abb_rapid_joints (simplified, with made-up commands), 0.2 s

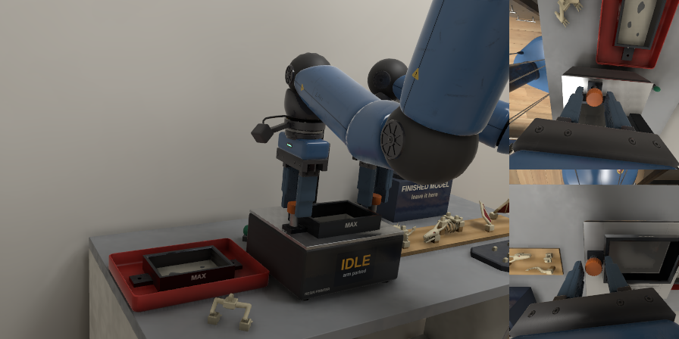R joints -17 6 99 0 -106 15, 453 -100 151, 0 0 -100, -3 100 0, 40. L joints -19 11 93 0 -104 -85, 479 76 151, 0 0 -100, 97 -24 0, 40. Torso joints 818. Base. Camera -119 660 420, 75 -61 -24, -61 -79 7
T_ROB_R: MoveAbsJ [-17.3,6.1,99.4,-0.1,-105.6,15.3], v10, fine, tool0;
T_ROB_R: g_MoveTo 39.8;
T_ROB_L: MoveAbsJ [-19.3,10.9,93.2,-0.1,-104.1,-84.8], v10, fine, tool0;
T_ROB_L: g_MoveTo 40.1;
Set_torso [818.2];
Set_base [0.0,0.0,0.0];

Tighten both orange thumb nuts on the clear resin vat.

T_ROB_R: MoveAbsJ [-17.3,6.0,99.4,-0.2,-105.5,-11.8], v10, fine, tool0;
T_ROB_L: MoveAbsJ [-19.3,11.0,93.1,-0.1,-104.1,-57.8], v10, fine, tool0;
Set_base [-0.1,0.1,0.0];
